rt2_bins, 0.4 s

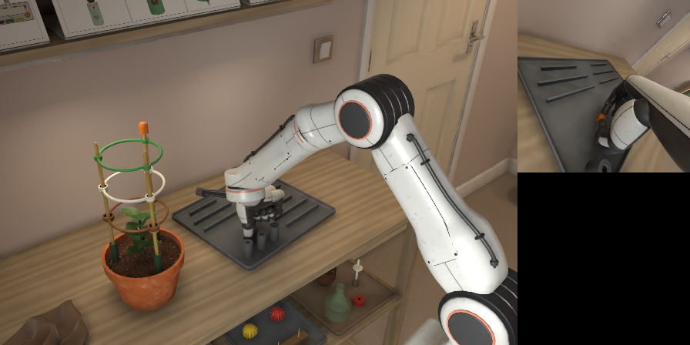R 713 -125 18, 4 -7 -100, 52 -85 8, 3, tips 24 47 155, 26 81 158, 9 62 105, -14 57 94, -31 56 84. Camera -91 653 887, 61 -60 -52, -70 -71 1

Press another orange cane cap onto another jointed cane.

0 127 137 173 128 128 135 255 129 135 125 129 121 124 128 128 123 128 128 124 128 129 125
